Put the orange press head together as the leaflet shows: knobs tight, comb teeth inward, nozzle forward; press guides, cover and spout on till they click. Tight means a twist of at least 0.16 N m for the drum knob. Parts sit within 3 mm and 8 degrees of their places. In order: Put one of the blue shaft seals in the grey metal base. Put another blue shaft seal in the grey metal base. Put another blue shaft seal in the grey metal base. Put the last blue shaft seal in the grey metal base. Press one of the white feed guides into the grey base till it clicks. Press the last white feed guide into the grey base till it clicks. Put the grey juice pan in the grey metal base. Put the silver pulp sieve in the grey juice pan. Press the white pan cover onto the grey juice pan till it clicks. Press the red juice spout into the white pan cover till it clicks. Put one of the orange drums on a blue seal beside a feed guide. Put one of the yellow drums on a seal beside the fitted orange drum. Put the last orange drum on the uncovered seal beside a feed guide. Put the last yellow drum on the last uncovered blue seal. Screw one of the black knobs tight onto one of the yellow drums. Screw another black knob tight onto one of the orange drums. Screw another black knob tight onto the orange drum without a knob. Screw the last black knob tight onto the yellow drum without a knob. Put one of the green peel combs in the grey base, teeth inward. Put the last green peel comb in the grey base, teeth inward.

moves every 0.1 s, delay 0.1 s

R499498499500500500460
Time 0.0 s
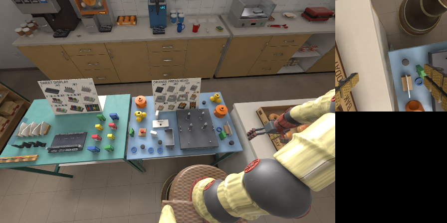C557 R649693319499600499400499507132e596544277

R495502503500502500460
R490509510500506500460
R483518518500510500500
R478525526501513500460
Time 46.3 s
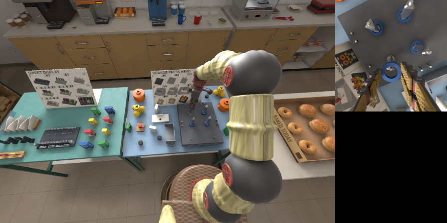C557 R549686382499600500467500406043e551548301

hold
hold
hold
hold
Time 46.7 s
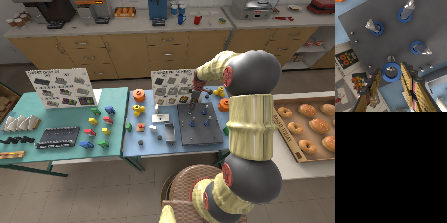C557 R549686382499600500467500406043e551548302

hold
R501498499
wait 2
R501510499500500499500
R501521500
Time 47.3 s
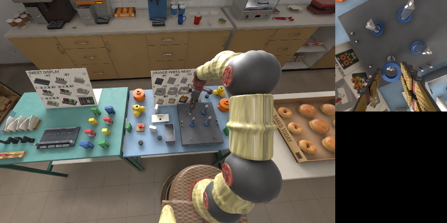C557 R549686382499600500467500406043e551548302

R501530499
R501532500500500500500
R501535498
R501533499
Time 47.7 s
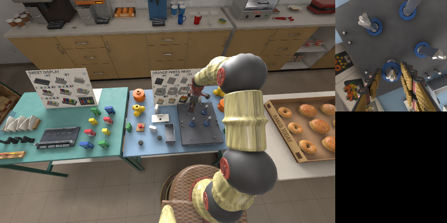C557 R550700382500600499467499406043e551554308

R501529498
R501524498
R501517499
R501511499
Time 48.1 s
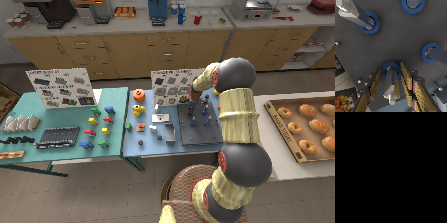C557 R550712382500600499467499406043e550561314

R501505499
hold
hold
R501499499500500500517
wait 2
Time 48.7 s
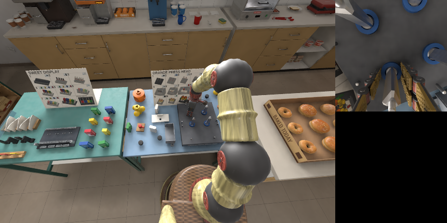C557 R550714382500600499467499406043e550563316

hold
hold
hold
hold
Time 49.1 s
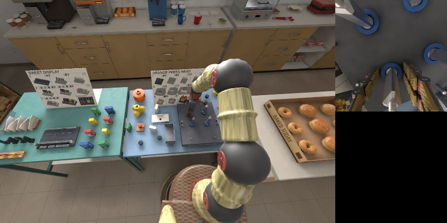C557 R550715382500600499467499406060e550563316

hold
hold
hold
R500497499
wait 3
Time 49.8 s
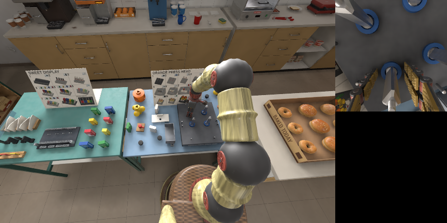C557 R549714382500600499467499406060e550563316

R501487499
R501474499
R501459499
R501451498500500500481
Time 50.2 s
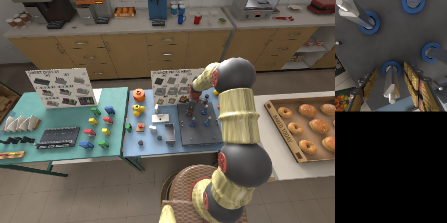C558 R549710382500600499467500406060e550560313

R500446499
R498448497
R484463492
R469481485499499500500
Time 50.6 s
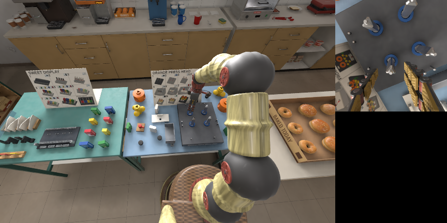C557 R549689382501600500467500406057e550549303

R458497480
R455506478
R455512477500499501500
R455513478
